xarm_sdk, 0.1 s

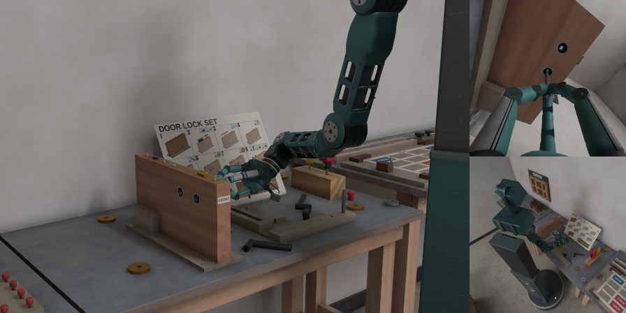R 467 3 155, 46 89 0, 0 0 100, 3, tips 0 -9 151, 8 5 152, -10 6 152. Base. Camera -189 1386 592, 40 -89 -23, -91 -41 0
arm.set_servo_cartesian([467.0, 2.7, 154.8, 90.2, 0.2, 152.4])
arm.set_gripper_position(17)
arm.move_thumb(0.0, -9.1, 151.3)
arm.move_index(7.9, 4.6, 151.8)
arm.move_middle(-9.6, 5.5, 152.1)
base.move(0.0, 0.0, 0.0)

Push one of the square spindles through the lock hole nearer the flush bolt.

arm.set_servo_cartesian([467.5, 4.0, 154.8, 90.0, 1.1, 152.1])
arm.set_gripper_position(28)
arm.move_thumb(0.0, 5.3, 142.9)
arm.move_index(-12.9, -6.7, 137.0)
arm.move_middle(11.8, -6.1, 136.9)
